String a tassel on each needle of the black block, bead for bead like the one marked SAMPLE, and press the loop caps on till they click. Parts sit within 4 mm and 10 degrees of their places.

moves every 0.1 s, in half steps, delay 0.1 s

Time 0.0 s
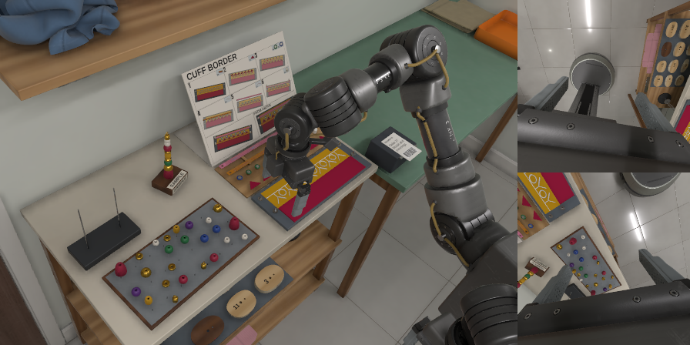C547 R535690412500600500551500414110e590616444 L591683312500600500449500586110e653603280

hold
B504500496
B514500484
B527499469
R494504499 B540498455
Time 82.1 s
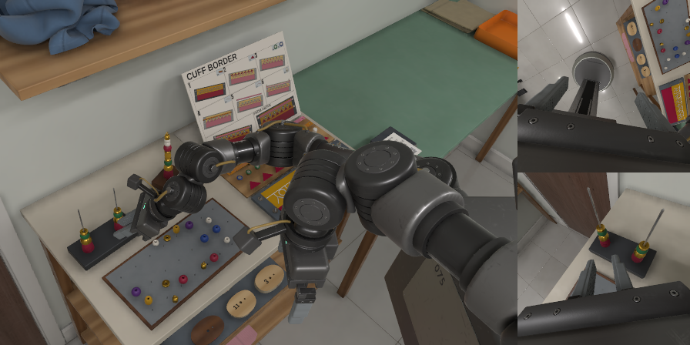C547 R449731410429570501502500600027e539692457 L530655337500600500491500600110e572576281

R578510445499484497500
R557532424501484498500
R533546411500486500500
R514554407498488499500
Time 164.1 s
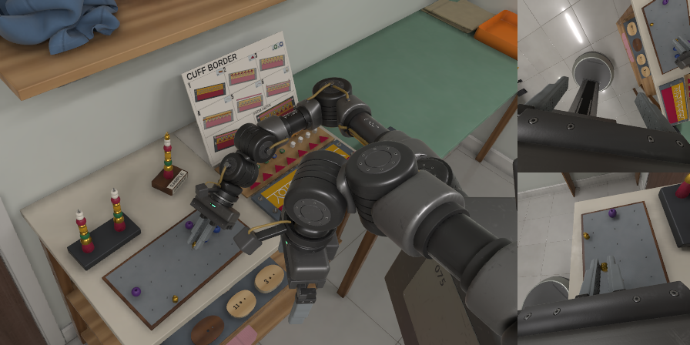C547 R484739411453571447425500566013e567677481 L530655337500600500491500600110e572576281

R425448542500528500500
R428448542500528500500
R428448544500530500500
R429450543502530501500
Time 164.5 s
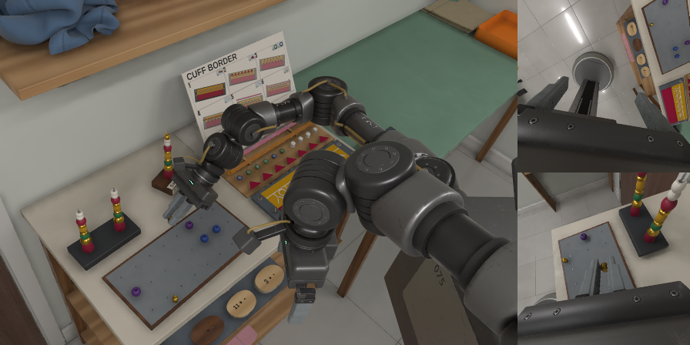C547 R468728421443570457440501580013e561675479 L530655337500600500491500600110e572576281

R429450543502530501500
R428450542500528500500
R427452534500526500500
R428458521503520499500
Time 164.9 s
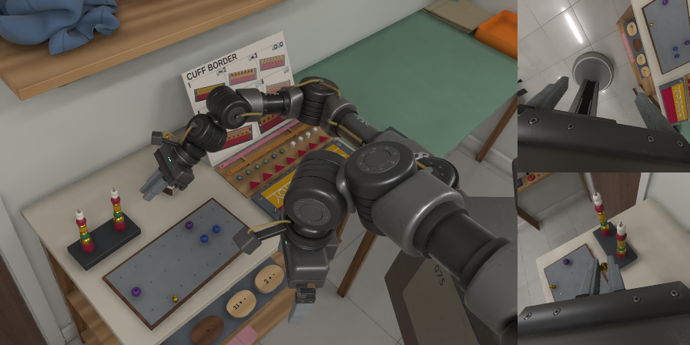C547 R453717430435570470459501591013e552673474 L530655337500600500491500600110e572576281

R441474506503512499500
R459488495500506500500
R481496496
hold
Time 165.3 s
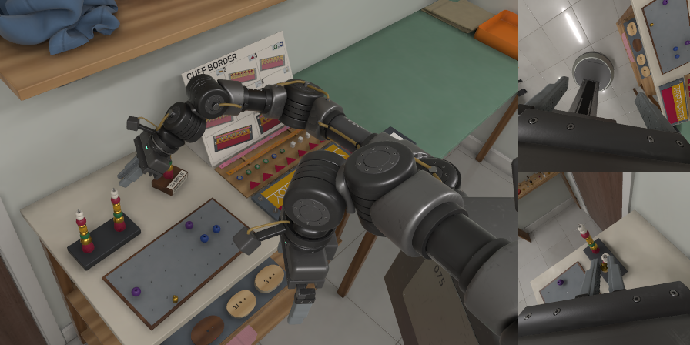C547 R442713431434571476466501594013e545672468 L530655337500600500491500600110e572576281

R502498501
hold
R497500498
R485502494
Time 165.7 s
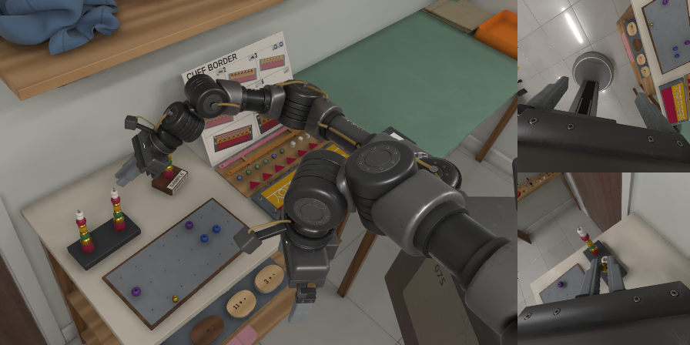C547 R442712431434571476466500594013e545672468 L530655337500600500491500600110e572576281

R475504488
R476510489
R485516494
R494518499502500501500
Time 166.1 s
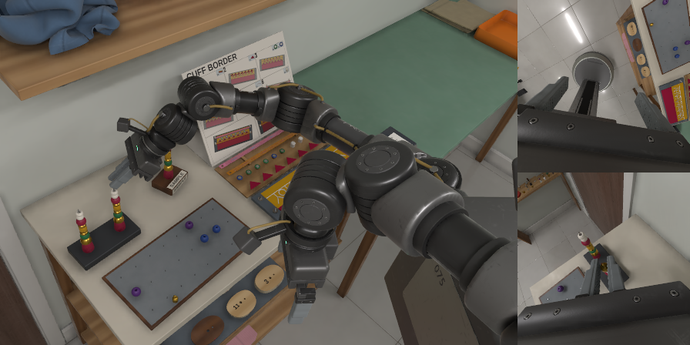C547 R437714429434571476466501594013e541673465 L530655337500600500491500600110e572576281

R499518502
R503516502
R502514501
R502516501
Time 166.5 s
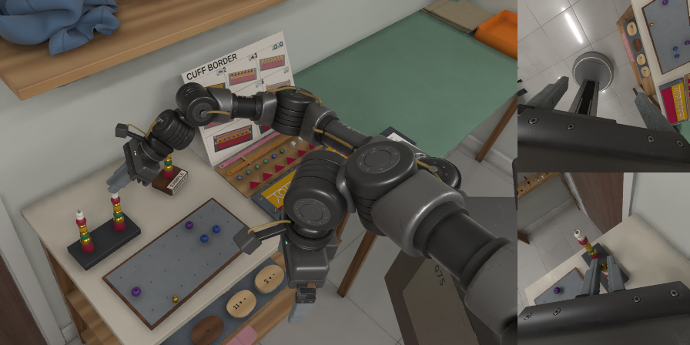C547 R437717430433570476466500594013e541675465 L530655337500600500491500600110e572576281

R500520500
R500520500
hold
R500520500
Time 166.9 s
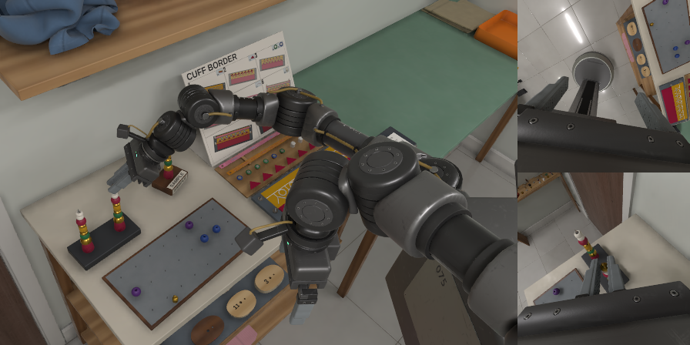C547 R437717430432569476466500594013e542675465 L531655337500600500491500600110e572576281

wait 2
R500514500
R500508500
R500500500
R501496498
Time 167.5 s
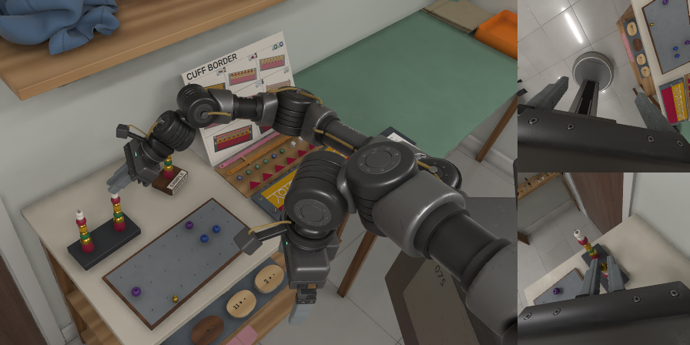C547 R437717430433571476466500594013e541675465 L530655337500600500491500600110e572576281

R501494498
R502494501
hold
hold
R502494501500502500510
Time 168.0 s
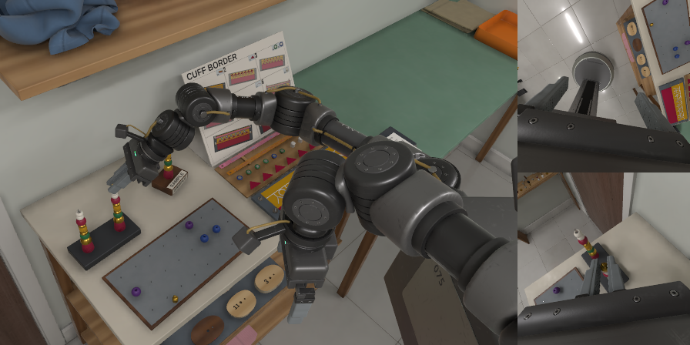C547 R437717430434571476466500594013e541674465 L530655337500600500491500600110e572576281

R500494500500502500509
R500494500499500502500
R503498499
hold
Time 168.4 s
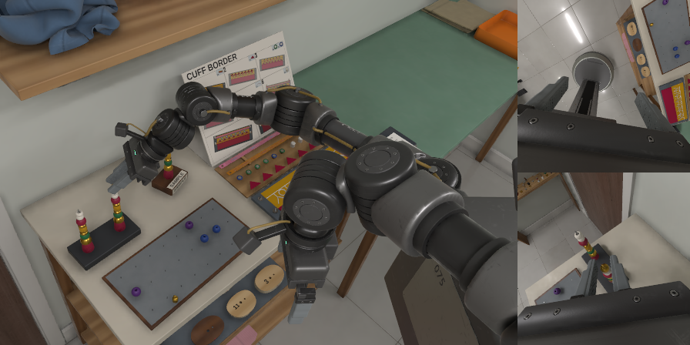C547 R437716430433570476466500594022e541674465 L530655337500600500491500600110e572576281

hold
hold
R501500498
hold
hold
